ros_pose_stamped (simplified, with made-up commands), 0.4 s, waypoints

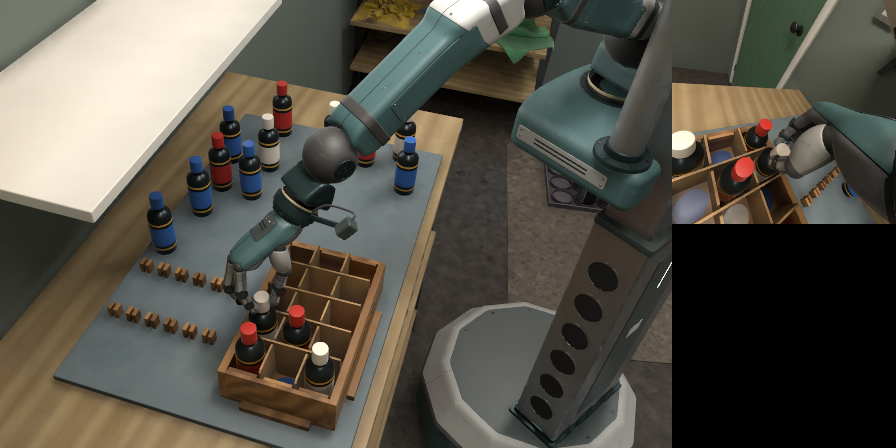R 120 737 954, -16 6 -99, 33 94 1, 16, tips 16 31 124, 22 61 126, 4 63 125. Base. Camera -409 1058 1690, 55 -47 -69, -62 -78 4
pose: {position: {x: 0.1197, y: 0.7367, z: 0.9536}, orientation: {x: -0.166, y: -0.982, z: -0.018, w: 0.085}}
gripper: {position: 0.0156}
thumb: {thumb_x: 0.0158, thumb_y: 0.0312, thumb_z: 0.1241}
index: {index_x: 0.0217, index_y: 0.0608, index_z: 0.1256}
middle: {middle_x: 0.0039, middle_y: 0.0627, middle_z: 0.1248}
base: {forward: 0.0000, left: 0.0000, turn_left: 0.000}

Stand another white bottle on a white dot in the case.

pose: {position: {x: 0.1199, y: 0.7368, z: 0.9424}, orientation: {x: -0.168, y: -0.982, z: -0.017, w: 0.085}}
gripper: {position: 0.0129}
thumb: {thumb_x: 0.0158, thumb_y: 0.0303, thumb_z: 0.1240}
index: {index_x: 0.0217, index_y: 0.0606, index_z: 0.1265}
middle: {middle_x: 0.0039, middle_y: 0.0616, middle_z: 0.1246}
